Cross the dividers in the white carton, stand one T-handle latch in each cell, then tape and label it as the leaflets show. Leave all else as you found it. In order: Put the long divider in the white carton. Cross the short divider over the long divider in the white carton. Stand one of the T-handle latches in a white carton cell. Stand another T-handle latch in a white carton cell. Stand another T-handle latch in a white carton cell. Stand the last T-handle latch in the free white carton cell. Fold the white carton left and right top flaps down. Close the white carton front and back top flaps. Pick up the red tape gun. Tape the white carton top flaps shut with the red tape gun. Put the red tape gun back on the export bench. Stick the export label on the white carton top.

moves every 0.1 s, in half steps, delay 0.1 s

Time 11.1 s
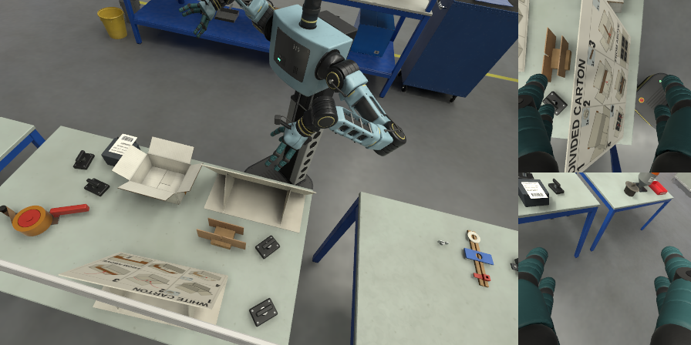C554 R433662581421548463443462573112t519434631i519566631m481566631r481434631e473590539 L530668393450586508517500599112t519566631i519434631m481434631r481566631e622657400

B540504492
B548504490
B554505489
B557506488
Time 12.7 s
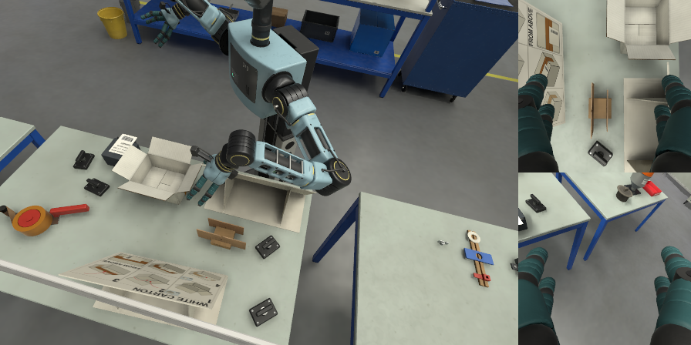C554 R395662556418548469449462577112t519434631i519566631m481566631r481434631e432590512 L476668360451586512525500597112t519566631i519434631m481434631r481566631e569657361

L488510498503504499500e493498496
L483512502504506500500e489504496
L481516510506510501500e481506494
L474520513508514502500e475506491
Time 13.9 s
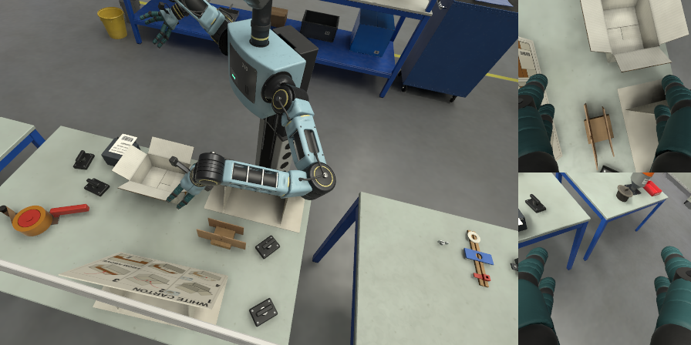C554 R394662555418549470449462577112t519434631i519566631m481566631r481434631e432590511 L459684364460586532547490587112t519566631i519434631m481434631r481566631e555656356

L467564489495518493500e454468484
L476564477491516491500e460460485
L486562467488514489500e464458487
L496556454484512489500e467456489
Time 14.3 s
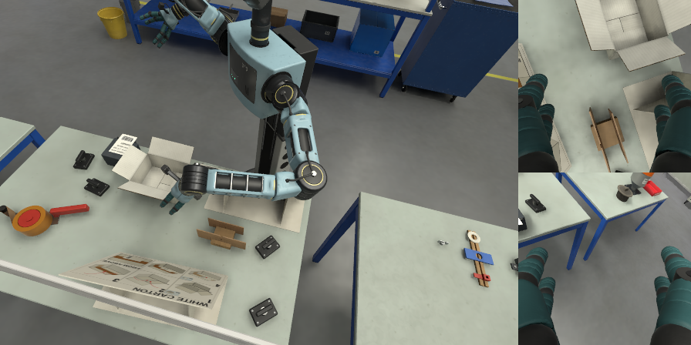C554 R394662555418549470449462577112t519434631i519566631m481566631r481434631e432590511 L454694361467589533555490583112t519566631i519434631m481434631r481566631e548651353

L504550443481508489500e471456491
L511544435481506489500e481460494
L517538432481504489500e482460495
L522532432481502489500e484466496
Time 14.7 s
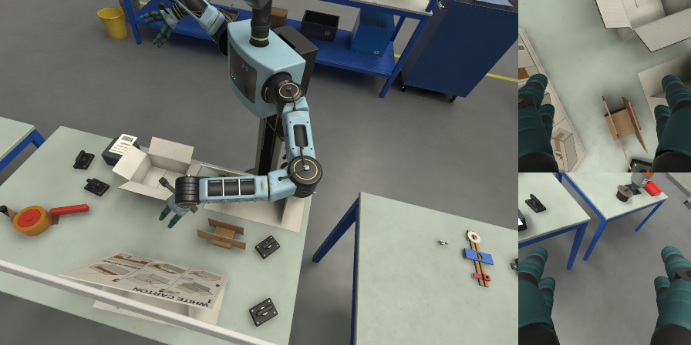C554 R394662555418548470449462577112t519434631i519566631m481566631r481434631e432590512 L455702352474593526558494581112t519566631i519434631m481434631r481566631e545644352

L524524436483500490500e489464496
L523516442483498493500e495470497
L520510452487498495500e497478498
L517506466489500496500e497486498
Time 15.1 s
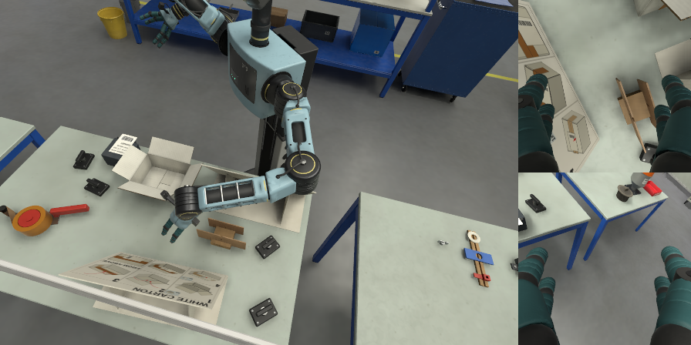C554 R394662555418549470449462577112t519434631i519566631m481566631r481434631e432590511 L459706341478596517558499582112t519566631i519434631m481434631r481566631e544640352

L512504479e497492498
L506500490497500498500e496496500
L504500497e497498498
Le496500500
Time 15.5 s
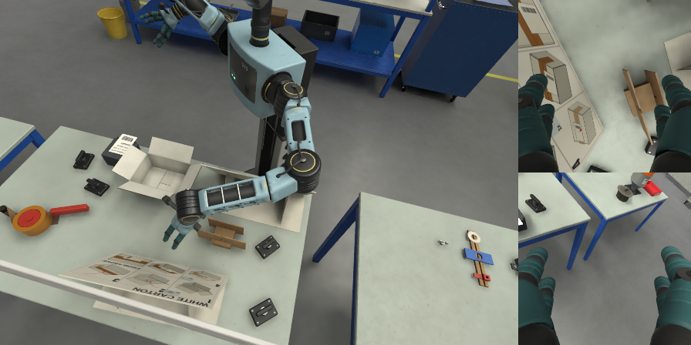C554 R394662555418549470449462577112t519434631i519566631m481566631r481434631e432590512 L460706339479597515558500581112t519566631i519434631m481434631r481566631e543639352

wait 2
L501522503t500489500i500511500m500511500r500489500
L502542501t500488500i500512500m500512500r500488500
L502544501t500489500i500511500m500511500r500489500
Lt500489499i500510499m500510499r500489499
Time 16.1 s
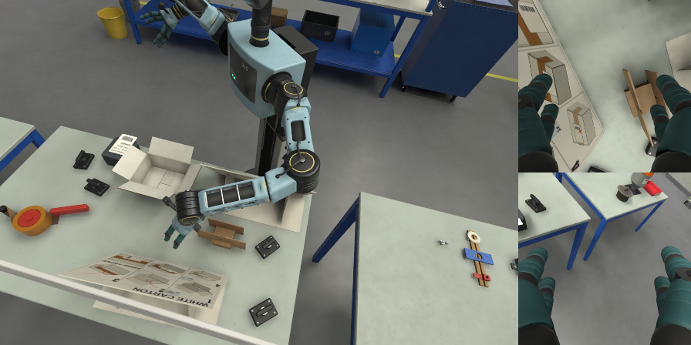C554 R394662555418549470449462577112t519434631i519566631m481566631r481434631e432590511 L460710339479597515558500582096t519556631i519443632m481443632r481557632e543640352

Lt500489500i500511500m500511500r500489500
L503502504t500489500i500511500m500511500r500489500
Lt500488500i500512500m500512500r500488500
Lt500488500i500511500m500511500r500489500
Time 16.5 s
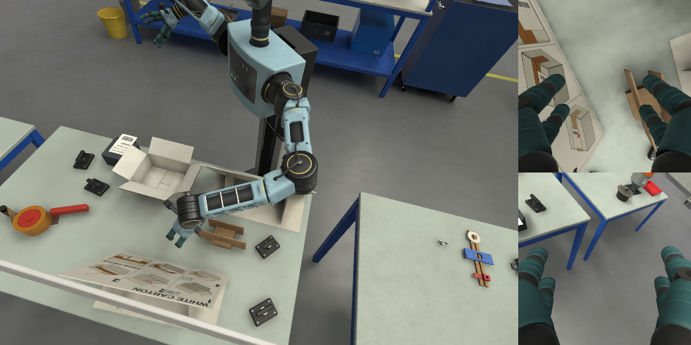C554 R394662555418549470449462577112t519434631i519566631m481566631r481434631e432590511 L460713339479597515558500582072t519543631i519455631m481455631r481545631e542640352

Lt500488500i500511500m500511500r500489500
Lt500488500i500512500m500512500r500488500
Lt500493500i500512500m500512500r500488500
Lt500495500i500507500m500507500r500493500
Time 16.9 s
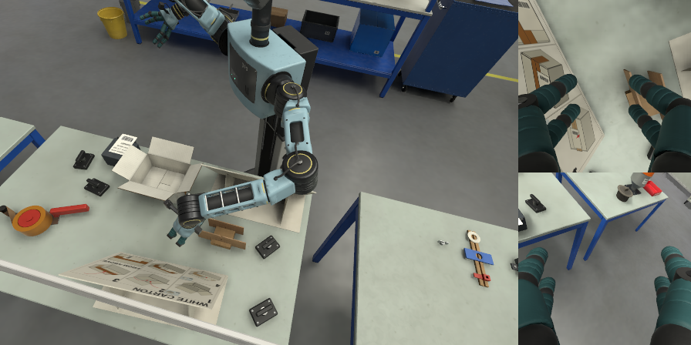C554 R394662555418549470449462577112t519434631i519566631m481566631r481434631e432590511 L460713339479597515558500582045t519529631i519468631m481468631r481532631e542640352

Lt500496500i500506500m500506500r500494500
Lt500496499i500504499m500504499r500496499 B501495508
Lt500490497i500514496m500514496r500486496 B503486523
Lt500499500i500502500m500502500r500498500 B507475541
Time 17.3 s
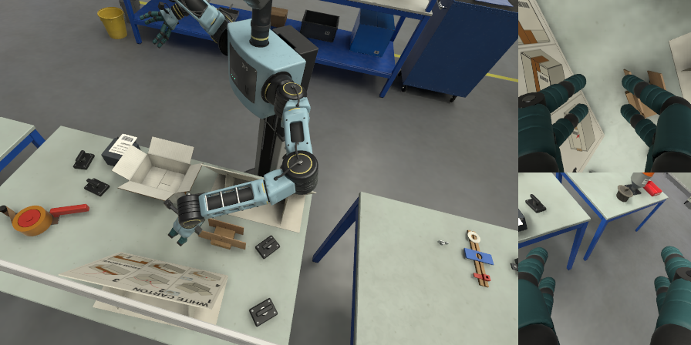C554 R391662553419548468447461575112t519434631i519566631m481566631r481434631e429590511 L463713338478597515556500583029t519522630i519477631m481477631r481523631e544640354

Lt500502501 B511466555
B513459565
B514456569
B514457569
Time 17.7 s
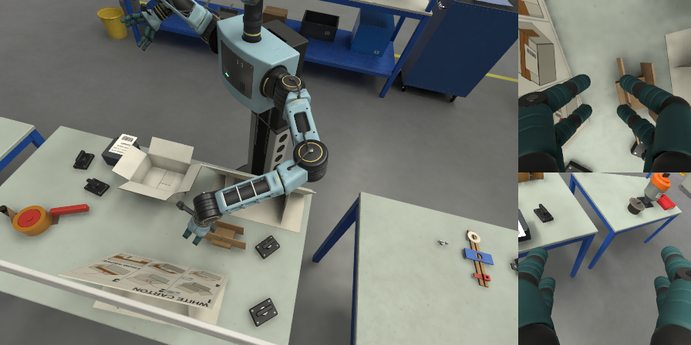C554 R370662542425549456436462567112t519434631i519566631m481566631r481434631e413590504 L473713341477597511543500590030t519524631i519477631m481477631r481523631e553640370

B513461563
B510468553
B507477537
B503488519
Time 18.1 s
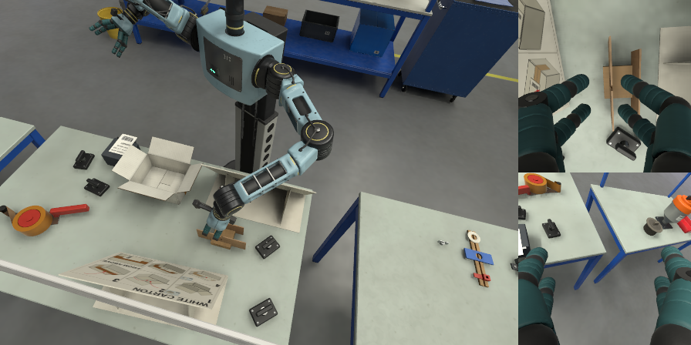C554 R349663525433549444426462555112t519434631i519566631m481566631r481434631e399590496 L485713344475597507527500596031t519524631i519476631m481476631r481523631e559640385

hold
hold
hold
hold
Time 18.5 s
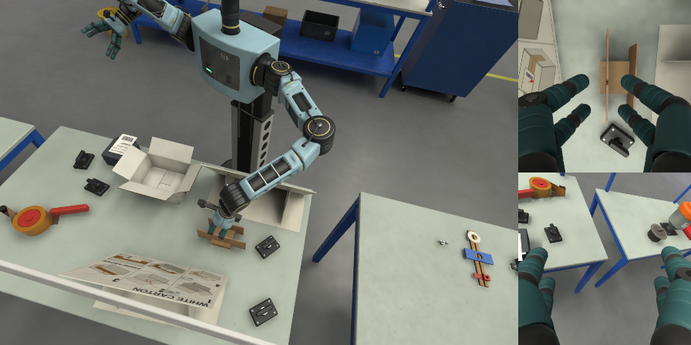C554 R348662523434548442425462554112t519434631i519566631m481566631r481434631e399590495 L487713344475597507525500597031t519524631i519476631m481476631r481523631e559640386

hold
hold
hold
hold
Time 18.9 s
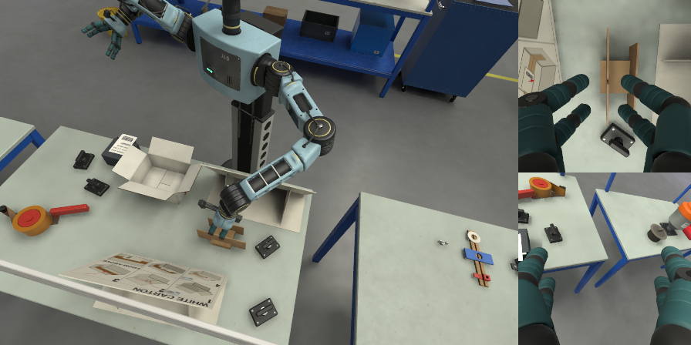C554 R348662523434549442425462554112t519434631i519566631m481566631r481434631e399590495 L486713344475597507525500597031t519524631i519476631m481476631r481523631e559640386

hold
hold
hold
L501518507
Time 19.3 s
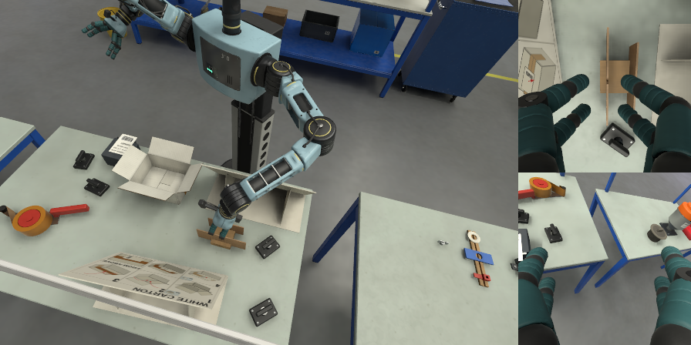C554 R348662523434549442425462554112t519434631i519566631m481566631r481434631e399590495 L487713344475597507525500597031t519524631i519476631m481476631r481523631e559640386

L501540510
L502572512
L501592510
L501596507
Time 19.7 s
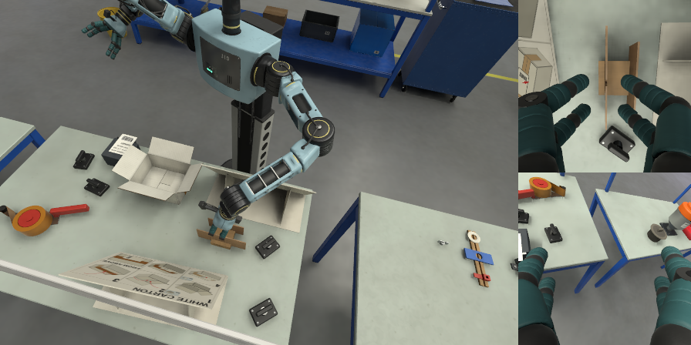C554 R348662523434549442425462554112t519434631i519566631m481566631r481434631e399590495 L486719345475597507525500597031t519524631i519476631m481476631r481523631e558643385

L502584506
L501554504
L501528504
hold
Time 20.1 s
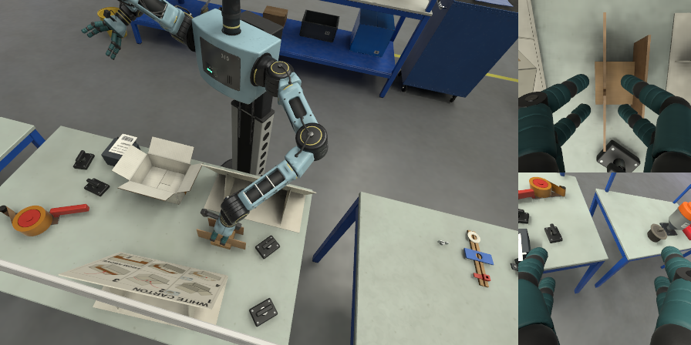C554 R348662523434549442425462554112t519434631i519566631m481566631r481434631e399590495 L486732346475597507525499597031t519524631i519476631m481476631r481523631e555647385

hold
hold
hold
L501520502t500495500i500505500m500506500r500495500
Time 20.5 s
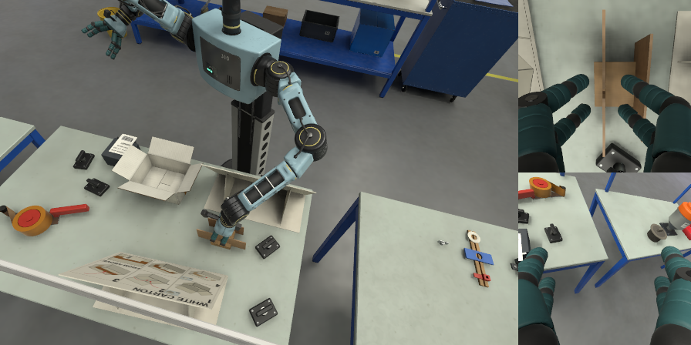C554 R348662523434549442425462554112t519434631i519566631m481566631r481434631e399590495 L486733346475597507525500597031t519524631i519476631m481476631r481523631e555647385

L503542500
L503556500500498500500t500495500i500506500r500495500
L503556503t500495500i500506500m500506500r500495500
L501544502t500495500i500505500m500506500r500495500
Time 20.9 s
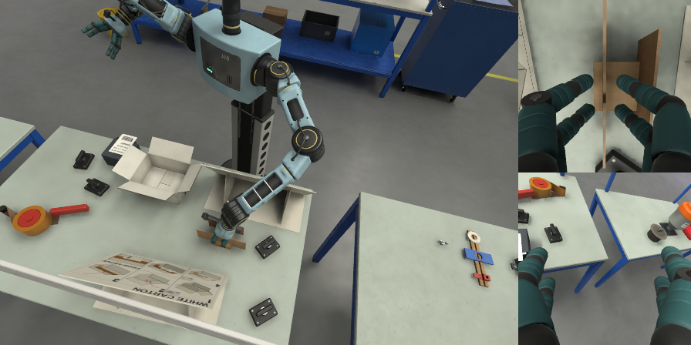C554 R348662523434549442425462554112t519434631i519566631m481566631r481434631e399590495 L486740346475597507525500597020t519518631i519482631m481482631r481518631e553650384

L503530503t500495500i500506500r500495500
Lt500495500i500506500m500506500r500495500
Lt500495500i500506500m500506500r500495500
Lt500495500i500506500m500506500r500495500
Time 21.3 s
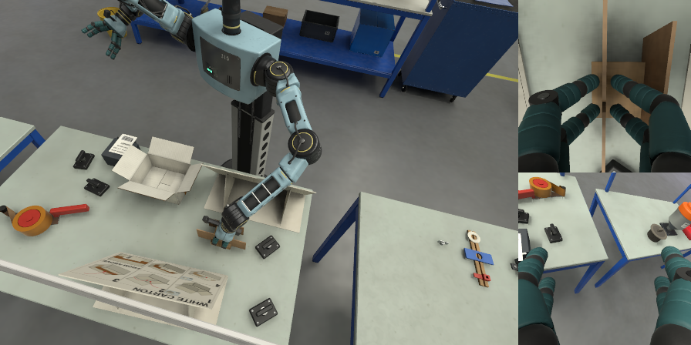C554 R348662523434549442425462554112t519434631i519566631m481566631r481434631e399590495 L487744346475597506524500597007t519512631i519489631m481489631r481513631e551651384

Lt500495500i500506500m500506500r500495500
Lt500495500i500506500m500505500r500495500
L501496502t500499500i500501500m500501500r500494500
L501474502t500490495i500514492m500515492r500486493
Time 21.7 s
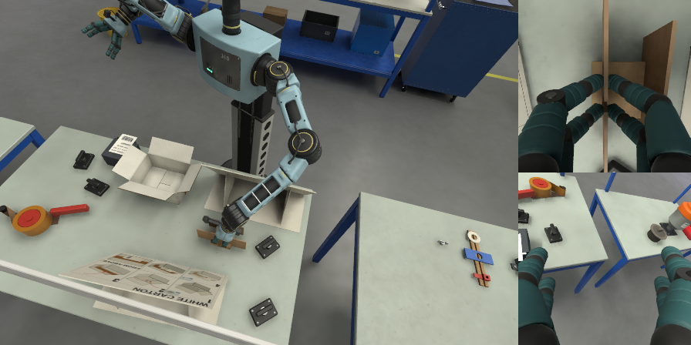C554 R348662523434549442425462554112t519434631i519566631m481566631r481434631e399590495 L487744346475597506524500597001t519509632i519492632m481492632r481509632e552651384

L498446501t500481489i500528482m500528482r500473483
L497406503t500475484i500537472m500538471r500465473e524458501
L491374505m500536472
L482350510i500535473
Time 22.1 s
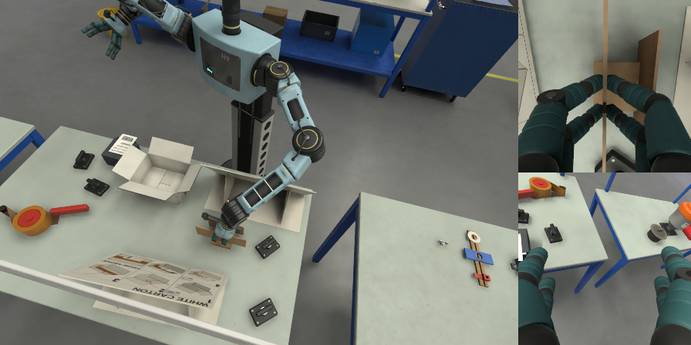C554 R348662523434549442425462554112t519434631i519566631m481566631r481434631e399590495 L486730346475597506524500597000t519506630i519494631m481494631r481507631e555646385

L472340516500500500500t500478486
L452342524
L432352534500500500500
L404378544
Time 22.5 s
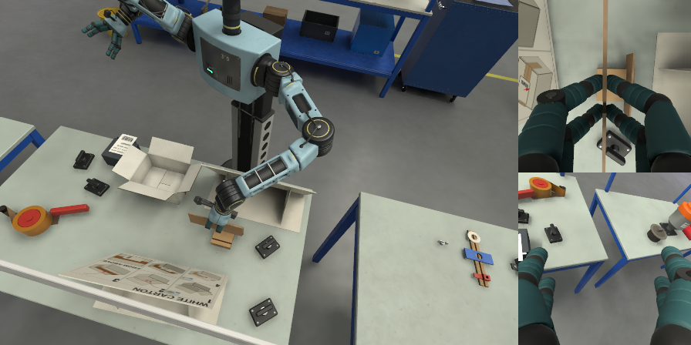C554 R348662523434548442425462554112t519434631i519566631m481566631r481434631e399591495 L480708349475597506524501597000t519507630i519494631m481494631r481507631e558639385

L379408555e425468476
L361444567500500500500e403470474
L354470578498500501500e395478478
L354488591
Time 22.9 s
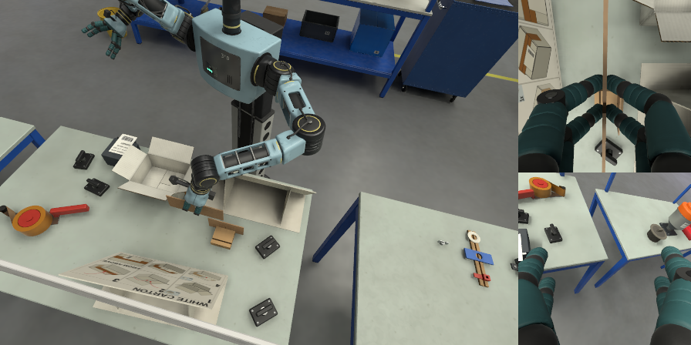C554 R348662523434549442425462554112t519434631i519566631m481566631r481434631e399590495 L460697358475597505524501597000t519507630i519494631m481494631r481507631e545635382

L362494603
L372496618497500503500
L384498629
L398500640
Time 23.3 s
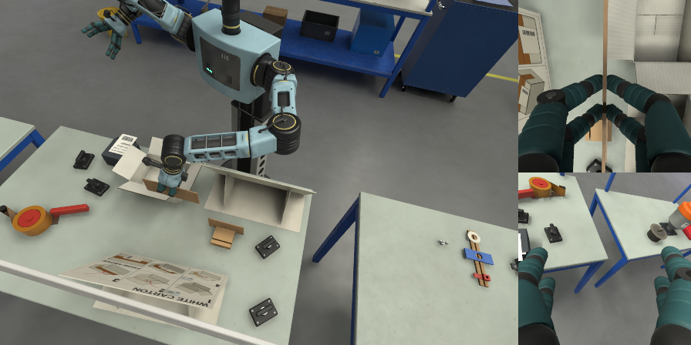C554 R348662523434549442425462554112t519434631i519566631m481566631r481434631e399590495 L439696375475597504524502597000t519507630i519494631m481494631r481507631e528634381

L409502647e405488514
L418514652
L427532647
L440562631500500503500
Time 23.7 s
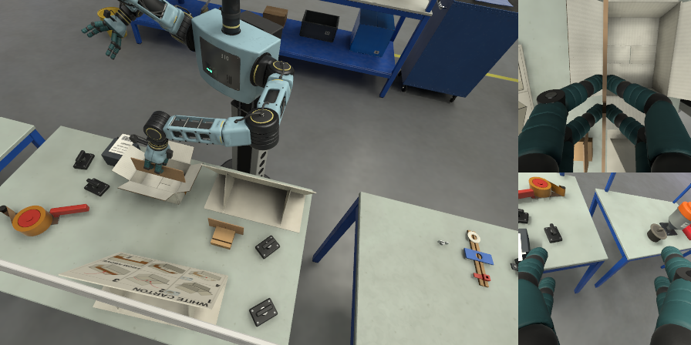C554 R348662523434549442425462554112t519434631i519566631m481566631r481434631e399590495 L424699400475597503524503597000t519507630i519494631m481494631r481507631e513632383

L452588608
L469598573
L483590543
L495564519
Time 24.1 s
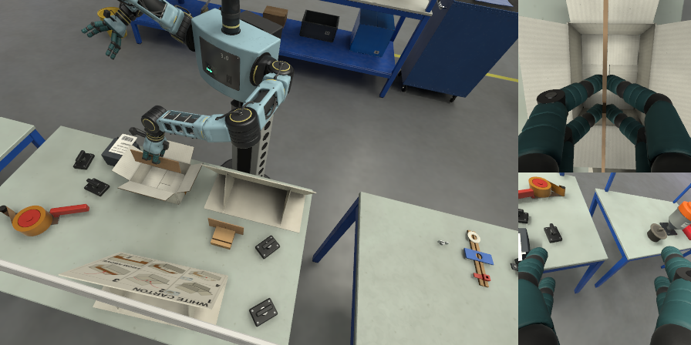C554 R347662523434549442425462554112t519434631i519566631m481566631r481434631e399590495 L418712412475597503524503597000t519507630i519494631m481494631r481507631e503638387

hold
hold
hold
hold
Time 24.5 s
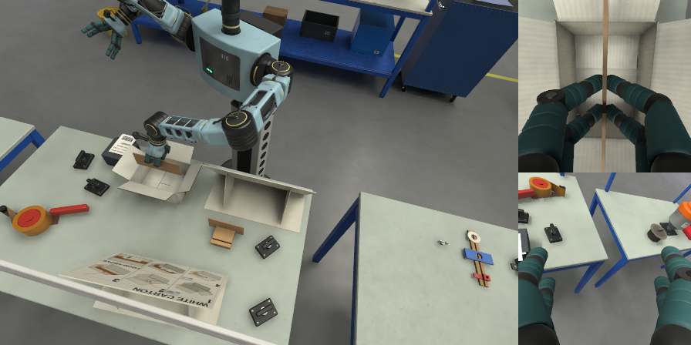C554 R348662523434549442425462554112t519434631i519566631m481566631r481434631e399590495 L418716412474596503524503597000t519507630i519494631m481494631r481507631e502640388

hold
hold
hold
L506498498
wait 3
